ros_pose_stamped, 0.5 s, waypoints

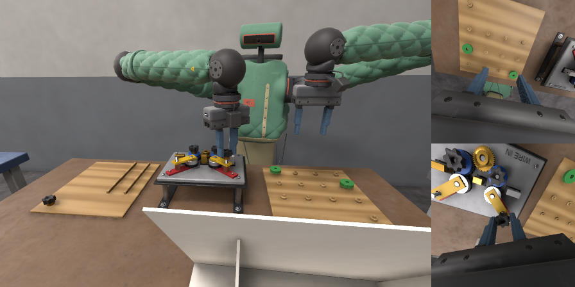R 803 -47 146, 2 1 -100, -65 76 0, 28. L 707 173 189, 0 0 -100, 14 -99 0, 60. Camera 1300 44 376, -90 -22 -38, -23 97 -1
right_pose: {position: {x: 0.8033, y: -0.0468, z: 0.1460}, orientation: {x: -0.345, y: 0.939, z: 0.002, w: 0.009}}
right_gripper: {position: 0.0276}
left_pose: {position: {x: 0.7075, y: 0.1728, z: 0.1889}, orientation: {x: -0.998, y: -0.071, z: 0.000, w: 0.001}}
left_gripper: {position: 0.0597}

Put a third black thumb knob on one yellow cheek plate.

right_pose: {position: {x: 0.8036, y: -0.0467, z: 0.1372}, orientation: {x: -0.391, y: 0.920, z: 0.002, w: 0.007}}
right_gripper: {position: 0.0005}
left_pose: {position: {x: 0.7075, y: 0.1727, z: 0.1889}, orientation: {x: -0.998, y: -0.070, z: 0.000, w: 0.001}}
